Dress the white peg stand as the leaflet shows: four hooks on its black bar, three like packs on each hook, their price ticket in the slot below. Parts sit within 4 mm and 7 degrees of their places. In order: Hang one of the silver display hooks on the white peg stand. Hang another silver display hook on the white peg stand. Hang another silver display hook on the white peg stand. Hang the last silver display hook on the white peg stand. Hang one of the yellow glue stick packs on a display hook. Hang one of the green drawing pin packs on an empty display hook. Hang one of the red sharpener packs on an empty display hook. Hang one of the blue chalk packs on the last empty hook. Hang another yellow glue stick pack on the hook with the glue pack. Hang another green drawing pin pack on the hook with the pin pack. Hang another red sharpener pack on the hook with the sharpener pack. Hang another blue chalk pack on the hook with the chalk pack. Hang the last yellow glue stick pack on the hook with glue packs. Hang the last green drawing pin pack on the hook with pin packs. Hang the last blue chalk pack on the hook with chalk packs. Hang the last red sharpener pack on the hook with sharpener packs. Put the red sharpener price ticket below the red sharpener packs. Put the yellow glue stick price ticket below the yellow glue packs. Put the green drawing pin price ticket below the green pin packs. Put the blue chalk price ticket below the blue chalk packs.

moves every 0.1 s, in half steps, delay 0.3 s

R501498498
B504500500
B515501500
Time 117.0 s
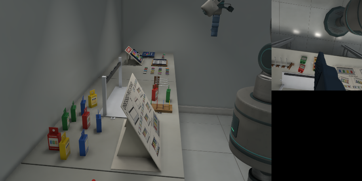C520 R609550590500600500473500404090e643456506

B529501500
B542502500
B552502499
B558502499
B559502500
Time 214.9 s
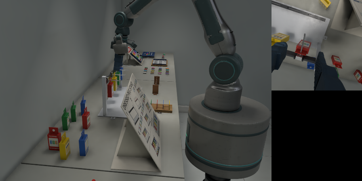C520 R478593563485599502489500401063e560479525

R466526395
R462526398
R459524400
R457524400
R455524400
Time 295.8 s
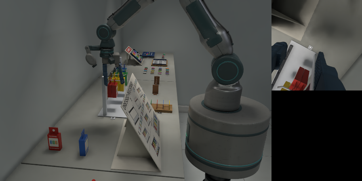C520 R470605541500600502401500490063e545486519

R488510439503462503500
R488510439502462501500
R488510440502464501500
R488512442502464504500
R489512442502462504500
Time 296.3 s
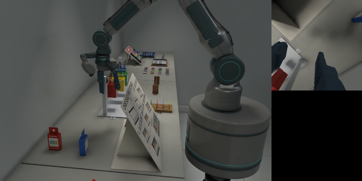C520 R465609523497600505412500452063e543487511

R489510440500462503500
R488510440500462503500
R488510440501462504500
R489510442503462503500
R489512442502464503500
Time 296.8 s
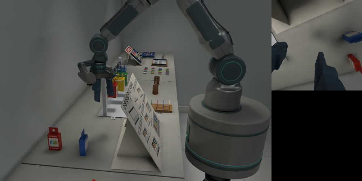C520 R462613506494600506434500425063e540488504

R488512440500464504500
R487512439500462504500
R488510436500462504500
R487512430499464503500
R485514425499470502500
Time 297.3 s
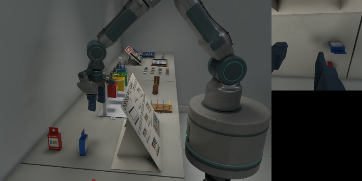C520 R458616490488599505465500406063e538490496

R485516428500478502500
R490522439500488502500
R493528452498494502500
R496532474
R499528492
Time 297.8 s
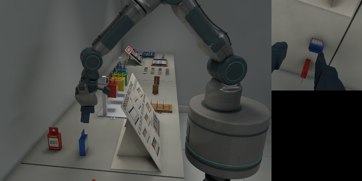C520 R453621471486599502492501400063e534495488

R502516500
hold
hold
hold
hold
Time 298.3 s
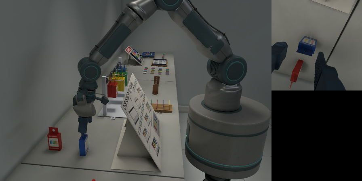C520 R452628466485599501493500400063e530500484

hold
R502498504
hold
R504498504
hold
R502496502
hold
R502504502
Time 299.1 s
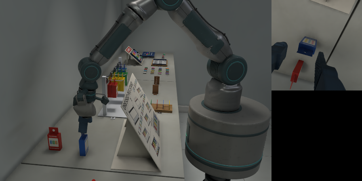C520 R452628466485599501493500400063e530500484

R500520502
R500534502
R500544502
R502550502
R502550502
R502544502
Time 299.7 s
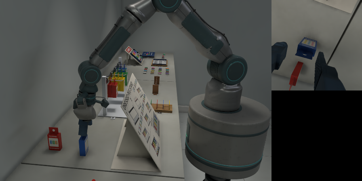C520 R452633466485599501493500400063e528502483

R502534506
R503520508
R504506506
hold
hold
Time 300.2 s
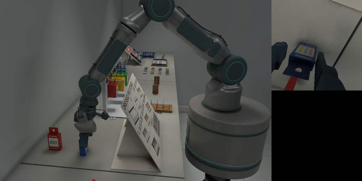C520 R452645466485599501493500400063e522509482

hold
R502498502500502500480
hold
R502496500500500500500
R502496500
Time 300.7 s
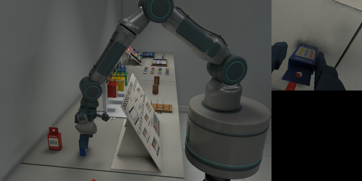C520 R452647467485599501493500400063e521510482

hold
hold
hold
R502496502500500500490
hold
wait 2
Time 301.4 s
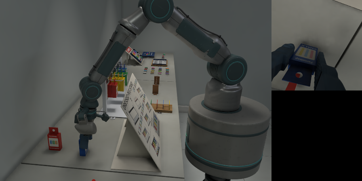C520 R452647467485599501492500400049e521510482

hold
R502482502
R502464502
R505446508
R507434516
R512424533
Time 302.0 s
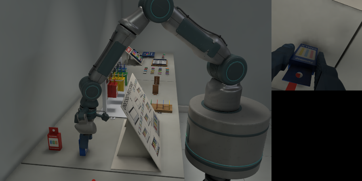C520 R452646467485599501492500400049e522509482

R518420553
R525428574
R531440590
R533450598
R533454598
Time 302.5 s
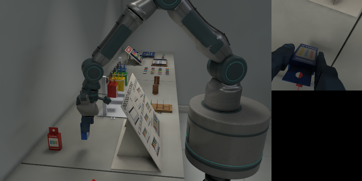C520 R454628474485599501492500400049e531498488

R535454598
R535454600502502500500
R533454600
R534454600
R534454600
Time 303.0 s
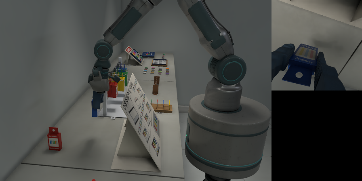C520 R461616496485599501493499400049e543487501

R534454600502502498500
R534456602
R533458602
R533462602
R533466604
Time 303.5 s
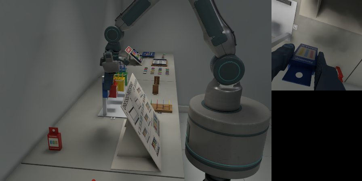C520 R470604523485599501492499400049e555480512

R535474605502502500500
R535480605
R536484605
R536488605
R534494607
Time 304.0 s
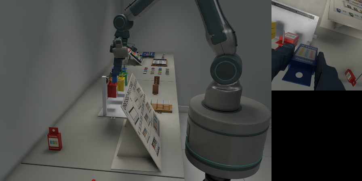C520 R480594553485599501491499400049e562477521

R536502607502502498500
R536506607
R536510605502502500500
R534512605
R535514603
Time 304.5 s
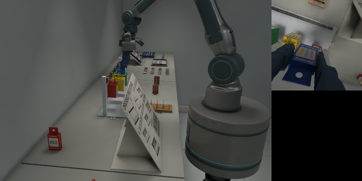C520 R489592582485599501490499401049e564479532

R535514603
R535514603
R535514603502502500500
R535514603
R533514599
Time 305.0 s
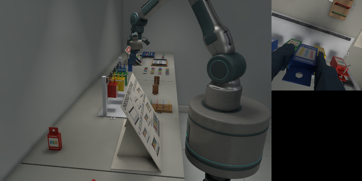C520 R499596611485599500489499401049e563486547

R530518593
R525534584
R518550572
R505562550
R497562528
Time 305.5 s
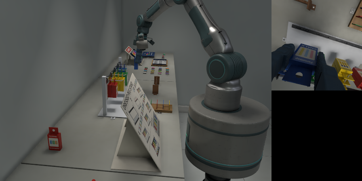C520 R508601638485599500489499401049e563497564

R493550511
R494536501
R498518496
hold
hold
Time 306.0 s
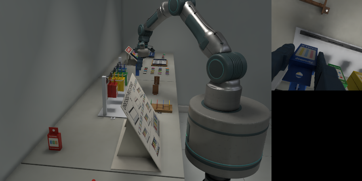C520 R509616651485599501489499401049e560510575

hold
hold
R500496496
R499496494
hold
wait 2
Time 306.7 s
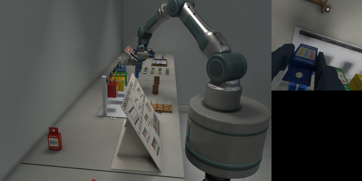C520 R508619651485599501489500401049e559511576

R488500499
R474504501500502500500
R464506502
R466506502
R472504499502500502500
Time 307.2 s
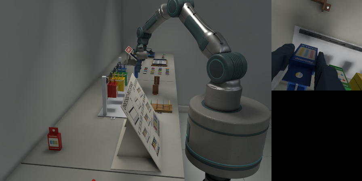C520 R507619651485599501489500401049e559511576

R480506500
R484504500
R484504500
R484504498
R486504498
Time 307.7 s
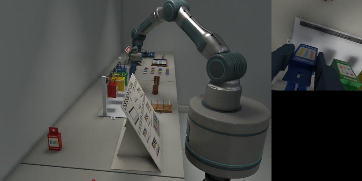C520 R499621652485599502488500401049e554517577

R486502500
R486502500
R492500499
hold
R502496498
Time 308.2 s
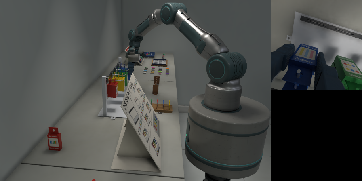C520 R494623652485599502488500401049e551520578

hold
R502498498500500500514
hold
hold
hold
hold
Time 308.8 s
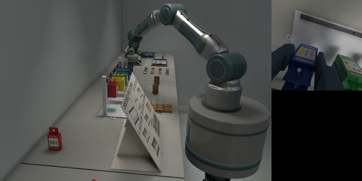C520 R493624653485599502488500401049e551521578

hold
R501484494
R501468492
R501450490
R499436490
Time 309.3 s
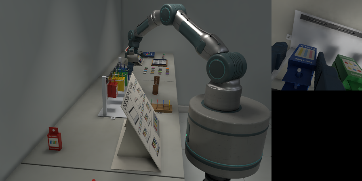C520 R493624653485599502488500401063e551521578

R494418483
R490410469
R483410446500496498500
R475420427500492496500
R470440411499486494500
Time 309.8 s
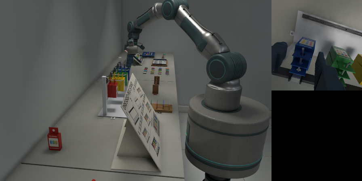C520 R492608650485599502487500401063e552514574

R467458403499480492500
R465472398497474490500
R463478395498472490500
R463482395500472490500
R465480395501470490500
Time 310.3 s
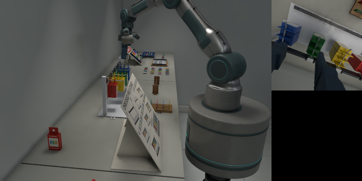C520 R484591628490599501500501400063e552501560

R466480394502470488500
R464480395502470490500
R463484396502472490500
R464486396503472490500
R464492395502470490500
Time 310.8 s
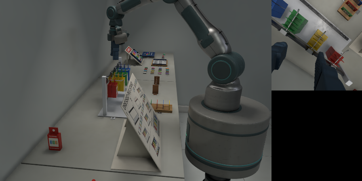C520 R474587601500600500527500404063e547495546

R463496394504470491500
R463502396505472491500
R464506396505472491500
R462512397505470492500
R463518398506470492500
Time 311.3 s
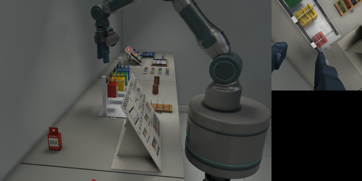C520 R463585573508600505553500415063e541492532

R464526400506472492500
R465530402507472493500
R465534403507470493500
R466536405506470495500
R466540407508470497500
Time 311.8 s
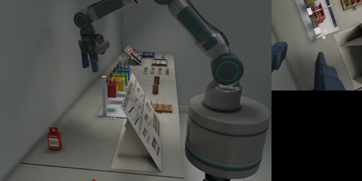C520 R452590546514598515574500432063e533495519

R466542407509472496500
R465542407510472497500
R464542408509470495500
R466540408507470497500
R466540408508472499500
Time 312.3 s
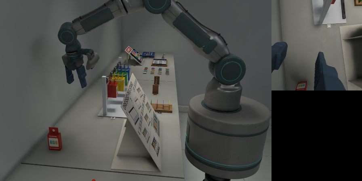C520 R442602520514595527589500455063e523503505

R466540408508472499500
R465540410508474500500
R467538417506482501500
R473536425504488501500
R480536442
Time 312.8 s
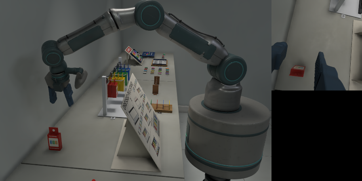C520 R432613495508592537598499481063e515517488

R487538457
R491536477
R499532490
R502518500
hold
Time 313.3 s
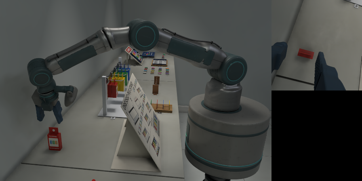C520 R425623479505591541599500488063e509533477

hold
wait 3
R505496505
hold
hold
hold
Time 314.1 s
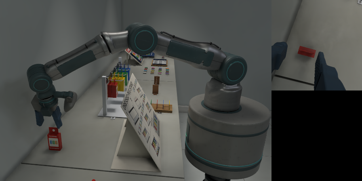C520 R425628477505591541599500488063e508537476

R504512501500498500500
R506530503
R506544503500498500500
R502548502
R502550502
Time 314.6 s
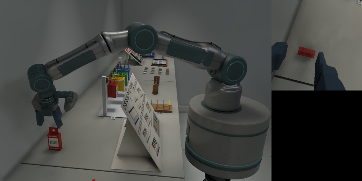C520 R425629478505591541599500489063e508537476

R502548502
R500538502
R496524502
R498510502
R502502502
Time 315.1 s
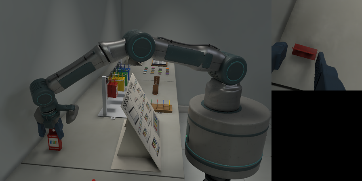C520 R425641478504591541599500489063e506544476

hold
hold
R502496500500500500480
hold
hold
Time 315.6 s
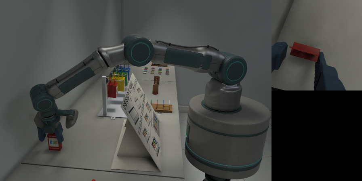C520 R424646478504591541599500489063e505547476

hold
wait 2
R504482502500500500490
R504464502498500502500
R504444504
R505428508498500504500
